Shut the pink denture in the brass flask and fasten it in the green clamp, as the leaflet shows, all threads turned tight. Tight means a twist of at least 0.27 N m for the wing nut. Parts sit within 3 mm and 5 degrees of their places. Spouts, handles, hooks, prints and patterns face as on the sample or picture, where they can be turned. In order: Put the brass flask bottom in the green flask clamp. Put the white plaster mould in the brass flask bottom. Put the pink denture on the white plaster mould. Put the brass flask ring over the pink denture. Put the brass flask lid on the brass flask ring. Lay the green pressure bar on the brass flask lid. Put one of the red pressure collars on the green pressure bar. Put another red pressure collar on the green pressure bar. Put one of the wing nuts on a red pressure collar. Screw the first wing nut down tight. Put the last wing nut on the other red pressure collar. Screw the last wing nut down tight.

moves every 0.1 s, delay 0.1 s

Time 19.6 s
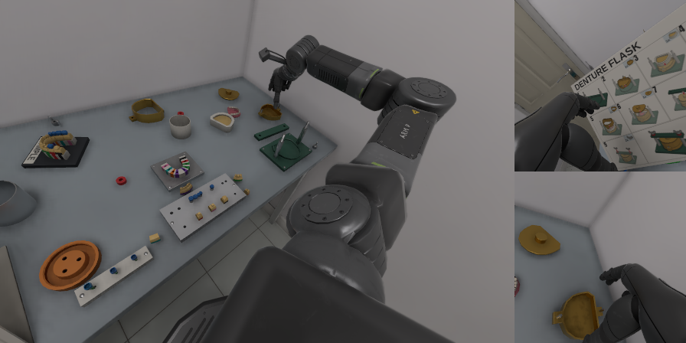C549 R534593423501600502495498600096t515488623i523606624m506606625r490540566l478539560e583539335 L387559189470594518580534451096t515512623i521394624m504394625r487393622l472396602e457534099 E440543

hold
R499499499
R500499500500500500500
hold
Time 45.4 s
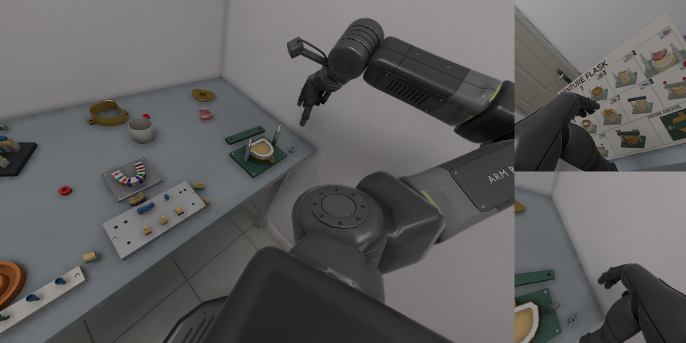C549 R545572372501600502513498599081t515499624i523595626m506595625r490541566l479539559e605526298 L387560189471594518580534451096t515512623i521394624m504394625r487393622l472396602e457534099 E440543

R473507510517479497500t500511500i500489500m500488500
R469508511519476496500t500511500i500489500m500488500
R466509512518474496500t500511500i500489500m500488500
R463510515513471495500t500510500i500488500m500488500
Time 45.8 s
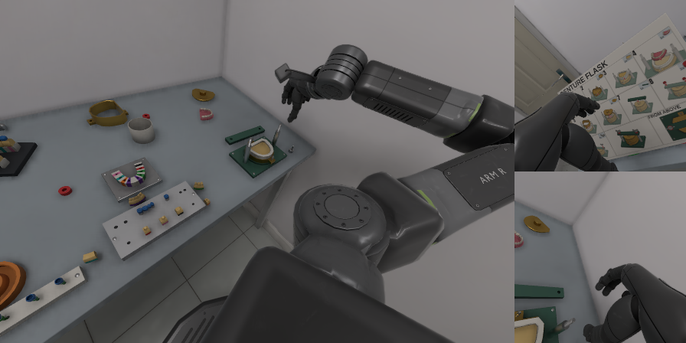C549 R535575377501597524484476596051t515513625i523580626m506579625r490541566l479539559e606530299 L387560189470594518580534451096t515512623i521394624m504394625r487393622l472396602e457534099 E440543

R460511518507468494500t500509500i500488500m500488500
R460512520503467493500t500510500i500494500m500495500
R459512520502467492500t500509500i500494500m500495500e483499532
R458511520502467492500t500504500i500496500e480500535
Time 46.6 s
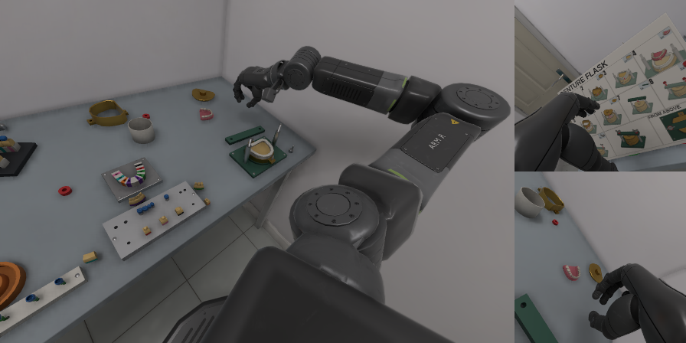C549 R503584392493595532413479544014t516533623i524562624m506562624r490541565l478539559e594533322 L387560189471594518580534451096t515512623i521394624m504394625r487393622l472396602e457534099 E440543

R460509520497468491500m500503501r500500501l500500501
R461509520491469490500
R463508518487472490500
R468508516485475491500
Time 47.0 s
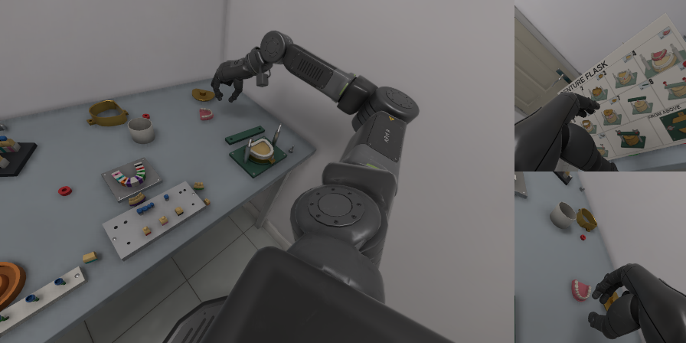C549 R488588400493598520400492504019t515530624i523564626m506564625r490540566l478539560e577548340 L387560189470594518580534451096t515512623i521394624m504394625r487393622l472396602e457534099 E440543

R473509514486478492500
R480512510489483494500
R488517504493490496500
R496514501
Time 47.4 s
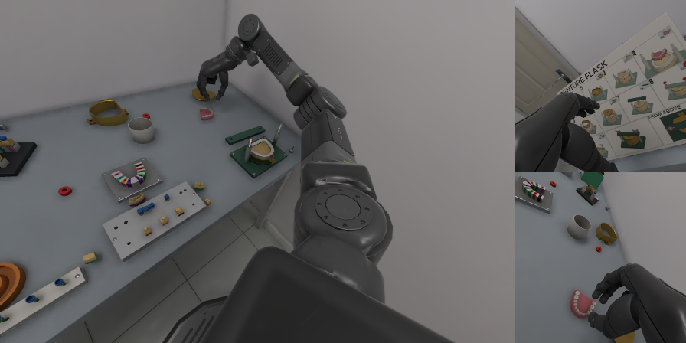C549 R478593404499600501403499477020t515530624i523564626m506564625r490540566l478539560e549560352 L388560189471594518580534451096t515512623i521394624m504394625r487393622l472396602e458534099 E440543

R500507500
hold
hold
R501499500
R501501500t500501500i500499500m500499500
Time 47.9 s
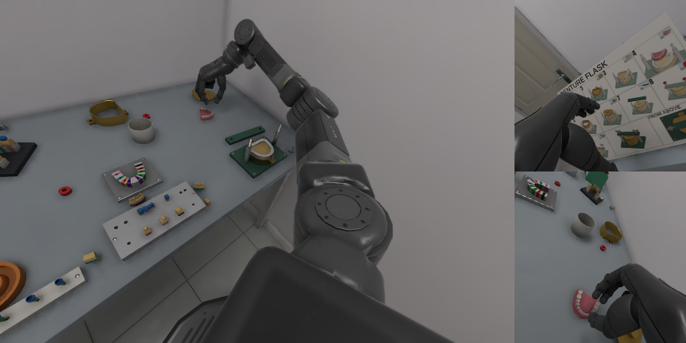C549 R477596404500600500403500475020t515530624i523564626m506564625r490540566l478539560e544561353 L387560189471594518580534451096t515512623i521394624m504394625r487393622l472396602e457534099 E440543

R501506500t500506499i500497499m500497499r500500499l501500499
R502512499t500501500i500499500m500499500r499500500l501500500
R502519499m500499500r500500501
R502521499r500500501
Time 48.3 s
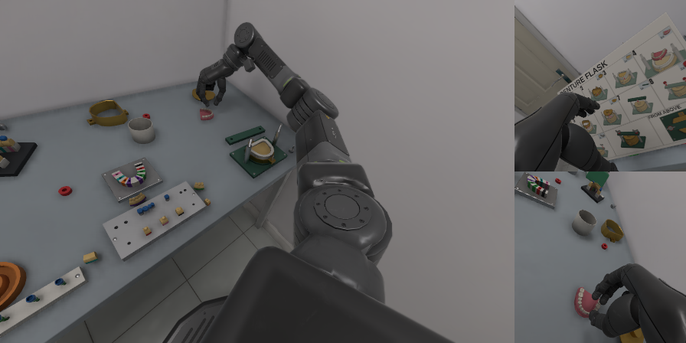C549 R478599404500600500403500476014t515533624i523562625m506563625r490540566l479539559e545562353 L387560189471594518580534451096t515512623i521394624m504394625r487393622l472396602e457534099 E440543

R501519500500500500500
R500513500
R500507499
hold
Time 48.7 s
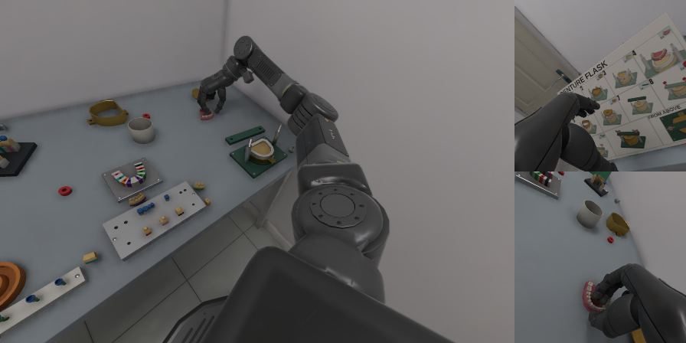C549 R478607404500600500403500476017t515531624i524563626m506562625r490540566l479539560e546565352 L387560189471594518580534451096t515512623i521394624m504394625r487393622l472396602e457534099 E440543

hold
Rt500503500i500496500m500497500
Rt500505500i500494500m500496500
Rt500505500i500494500m500496500
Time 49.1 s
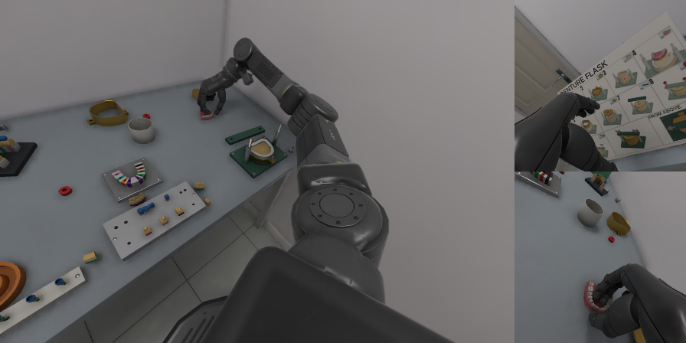C549 R478607404500600500403500476015t515531624i523562626m506561625r490540566l479539560e546565352 L387560189471594518580534451096t515512623i521394624m504394625r487393622l472396602e457534099 E440543

Rt500501500i500494499m500496500
Rt500500499i500493499m500495500
Ri500493499m500495500
Rm500495500
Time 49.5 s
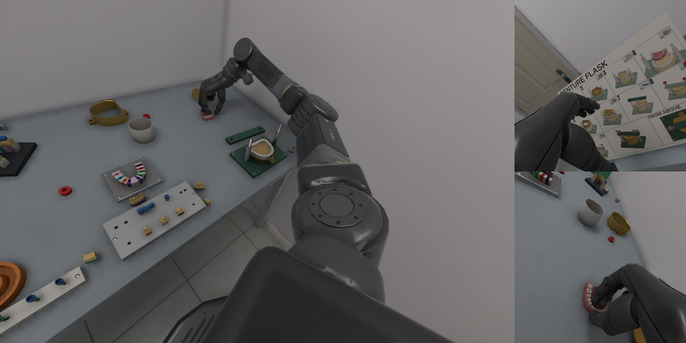C549 R478607404500600500403500476010t515532625i524556626m506557625r490540566l479539560e546565352 L387560189471594518580534451096t515512623i521394624m504394625r487393622l472396602e457534099 E440543

Ri499498499m500499499
Rt501512497i498495498m499496498r500500498l500500499
Rt502520494i498492497m499493496r500500497l500500497
R500497500t503525492i498489496m499490495r500500497l501500497
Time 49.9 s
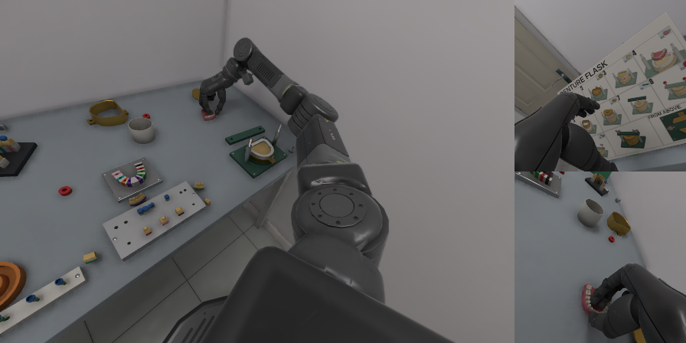C549 R478607404500600500403500476009t514530624i523553625m506555625r490540566l479539560e546565352 L387560189471594518580534451096t515512623i521394624m504394625r487393622l472396602e457534099 E440543

R499491500r500500497
R499484499t503523492r500500497l501501497
R500475499r500500497e499490502
R501471499i497489495r500500497l500500498e499488502
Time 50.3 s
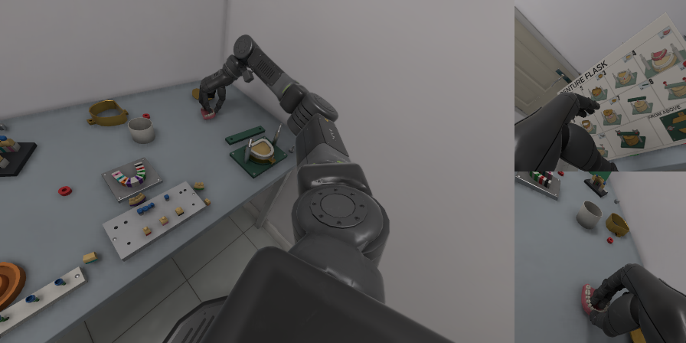C549 R478605404500600500403500476006t514533624i524553626m506555625r490540562l479539556e546564352 L387560189471594518580534451096t515512623i521394624m504394625r487393622l472396602e457534099 E440543

R500474499m499489494r500501497l500500498
R500483499
R500491499
Rr500501498l500501498
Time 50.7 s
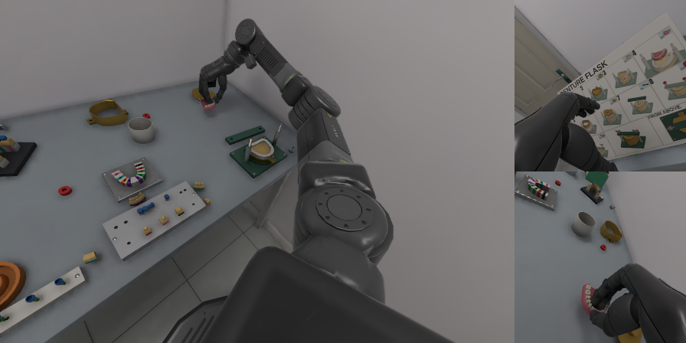C549 R478595404500600500403500476006t514533624i523553625m507555625r490541559l479540553e545560353 L388560189471594518580534451096t515512623i521394624m504394625r487393622l472396602e457534099 E440543

hold
hold
Rr499501499l500501499
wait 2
R501498498
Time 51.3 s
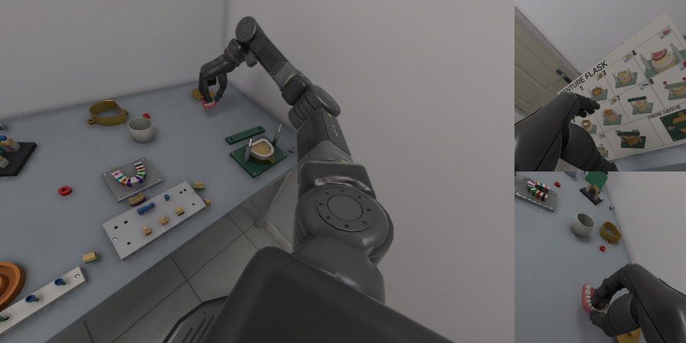C549 R478595404500600500403500476005t514533624i523553625m507555625r490542556l478542551e545560353 L388560189471594518580534451096t515512623i521394624m504394625r487393622l472396602e457534099 E440543

hold
hold
hold
R504498496504503499500
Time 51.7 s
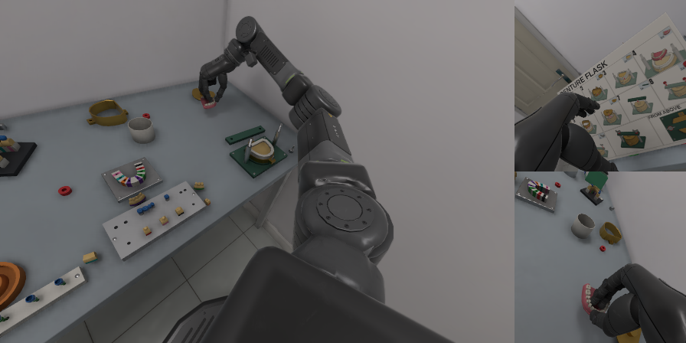C549 R478595404500600500403500476005t514533624i523553625m507555625r490542556l478542551e546560353 L388560189471594518580534451096t515512623i521394624m504394625r487393622l472396602e457534099 E440543

R508496491508506499500
R515492484513510498500t505521492r500501500
R519490478517514498500
R525488471519519498500
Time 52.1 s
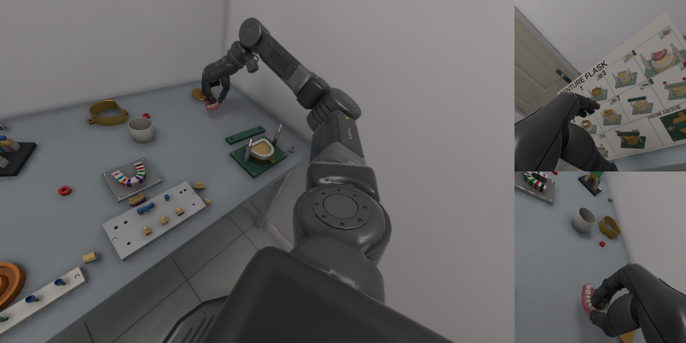C549 R482593400503599513401505486005t514533624i523553625m507555625r490543556l478542551e556558350 L388560189471594518580534451096t515512623i521394624m504394625r487393622l472396602e457534099 E440543

R530487465519522500500
R534484459513524503500
R538482456507527506500e552464455
R541482456503529508500e546469452
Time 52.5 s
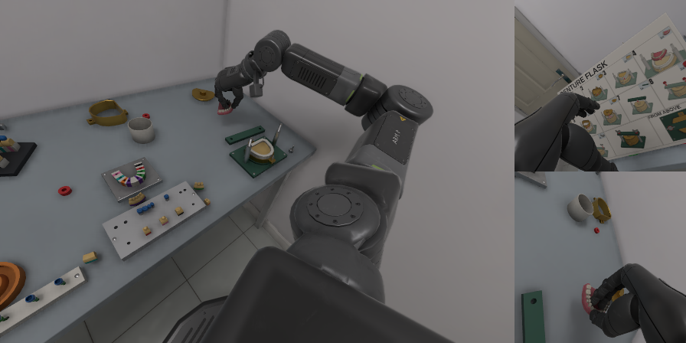C549 R495588387510594532402504519005t515533624i523553626m507555625r490543556l478542551e581545338 L387560189471594518580534451096t515512623i521394624m504394625r487393622l472396602e457534099 E440543

R541482457502530508500e540474450
R540482459498529509500e534479449
R539483461495528510500e530487449
R536483466489526512500
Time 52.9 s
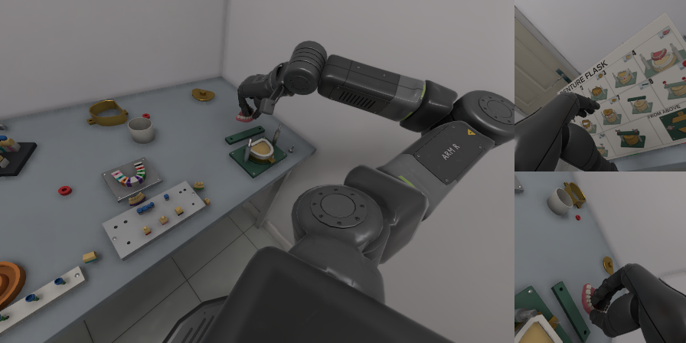C549 R512580371511595530417493556005t515533624i523553626m507555625r490543556l478542551e597534317 L388560189471594518580534451096t515512623i521394624m504394625r487393622l472396602e457534099 E440543

R533487471484522514500
R526502478484517514500
R519518484487513511500
R510531492492507506500
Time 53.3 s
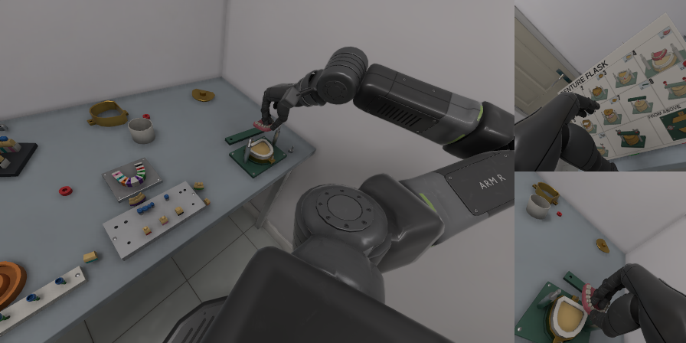C549 R523579359499599510438491578005t515533624i523553626m507555625r490543556l478542551e607533298 L387560189470594518580535451096t515512623i521394624m504394625r487393622l472396602e457534099 E440543

R503537498e503509498
R499532500
R499523500
R499511500500500500500
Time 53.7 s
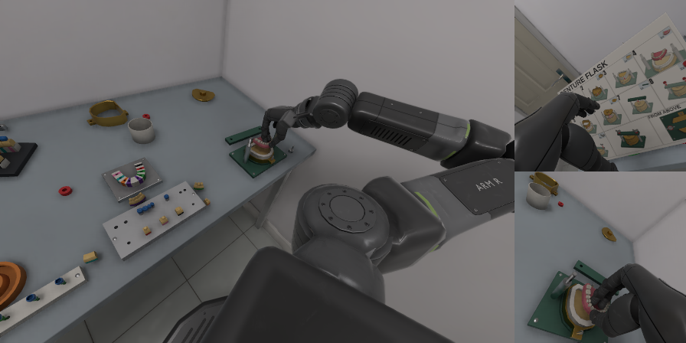C549 R525592357496600506441493581005t515533624i523553626m507555625r490543556l478542551e608536295 L387560189471594518580534451096t515512623i521394624m504394625r487393622l472396602e457534099 E440543

R499504500
hold
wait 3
R499500502
hold
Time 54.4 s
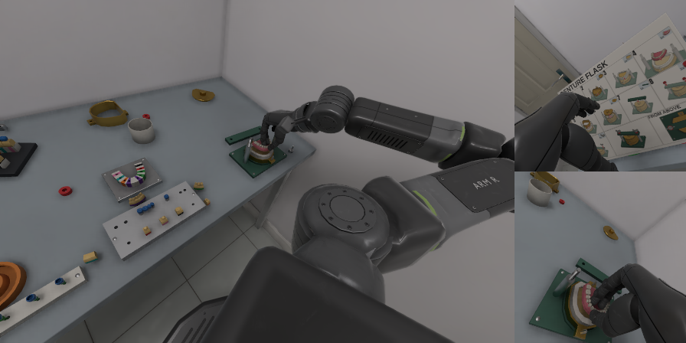C549 R525594357496600505441493581005t515533624i523553626m507555625r490543556l478542551e608536296 L387560189470594518580534451096t515512623i521394624m504394625r487393622l472396602e457534099 E440543

R499500502
hold
hold
hold
R499503500500498500500
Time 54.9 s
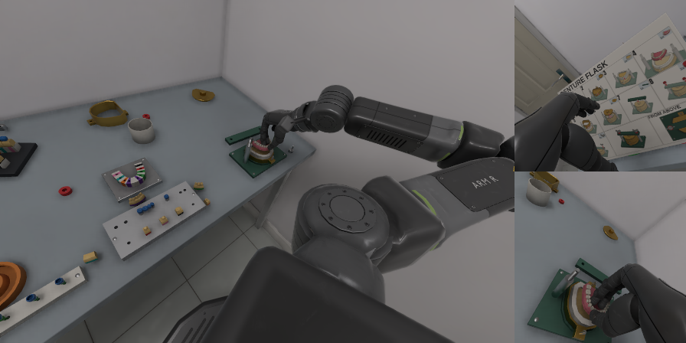C549 R525594358496600505441493581005t515533624i523553626m507555625r490543556l478542551e608536296 L387560189470594518580534451096t515512623i521394624m504394625r487393622l472396602e457534099 E440543

R499506499500497501500
R499505499
hold
hold
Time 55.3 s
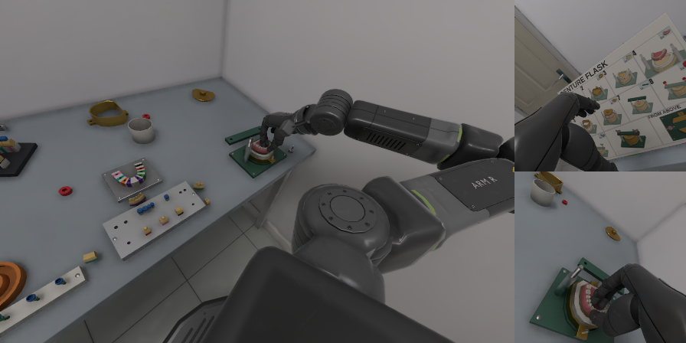C549 R525596357494600505439492579005t515533624i523553626m507555625r490543556l478542551e608537296 L387560189470594518580534451096t515512623i521394624m504394625r487393622l472396602e457534099 E440543

R499503500501499500500
R499505501
R499506501
R499505501
hold
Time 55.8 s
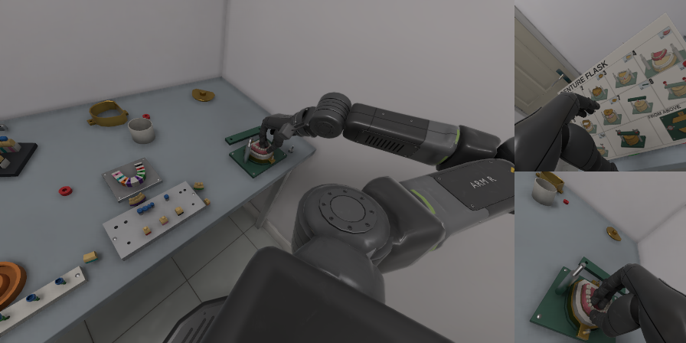C549 R525598357494600506439492579005t515533624i523553626m507555625r490543556l478542551e608537296 L387560189470594518580534451096t515512623i521394624m504394625r487393622l472396602e457534099 E440543

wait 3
R499502500
R499503500
hold
R500503501
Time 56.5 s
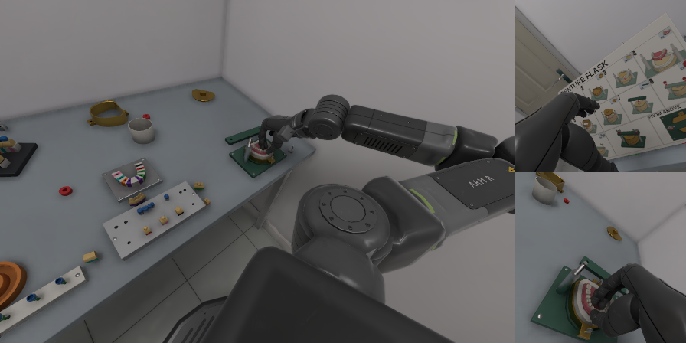C549 R524599357494600507439491579005t514534624i523553626m507555625r490543556l478542551e608537296 L387560189470594518580535451096t515512623i521394624m504394625r487393622l472396602e457534100 E440543

R500503501
hold
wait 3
R500505501500500499500t504519493i497487494
R500506501
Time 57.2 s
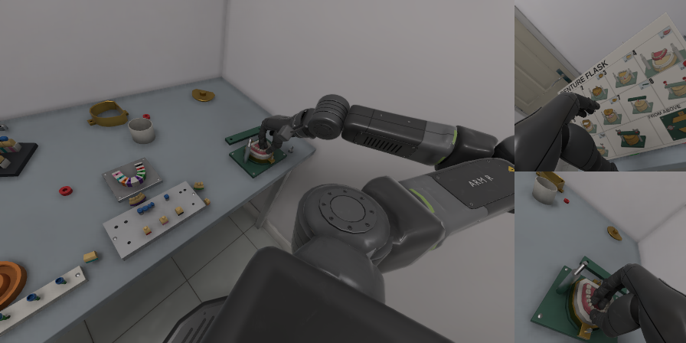C549 R524599358494600506439492579005t515534624i523553626m507555625r490543556l478542551e608537297 L387560189471594518580534451096t515512623i521394624m504394625r487393622l472396602e457534100 E440543

R500507501500501499500
hold
hold
hold
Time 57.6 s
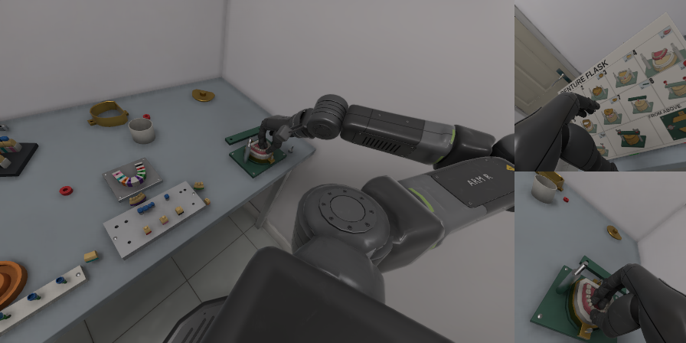C549 R524599358495600507439492579005t514534623i523553625m507555625r490543556l478542551e608537298 L387560189471594518580534451096t515512623i521394624m504394625r487393622l472396602e457534100 E440543

Rt502510498i499494498m499494498
Rt500500501i500499500m500499500
Rt500499500i500501500m500501500
R501507501t500498499i500501499m500501499
Rt500497500i500501499m500501499
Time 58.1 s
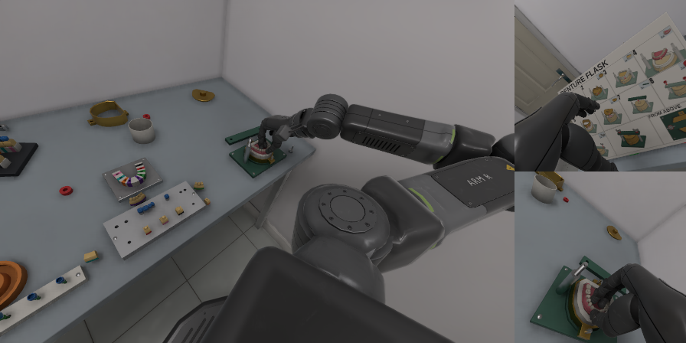C549 R524599358495600507439492579007t514534624i524555626m507557626r490543556l478542551e608537298 L387560189471594518580534451096t515512623i521394624m504394625r487393622l472396602e457534100 E440543

Rt500496500i500502499m500502499
Rt500491502i500510500m500508500r500498503l500499503
Rt500489502i500511500m499509500r500497504
Rt501487503i500510500m499509501r500498507l501498506
